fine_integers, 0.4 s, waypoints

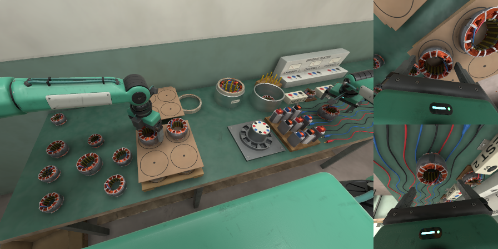R 487 -925 85, 19 -46 -87, 93 38 1, 110. L 517 24 132, 0 1 -100, -71 -70 0, 104. Base. Head -16 50. Camera 130 -24 614, 62 -17 -77, -27 -96 0
48653,-92480,8466,14973,22220,-3868,10957,51686,2442,13249,-28922,12054,123,10357,0,0,0,-2712,8698

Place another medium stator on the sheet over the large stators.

48615,-92468,8535,14996,22154,-3864,11000,51595,3925,19119,-28980,12091,146,10357,70,10,3,-2708,8697
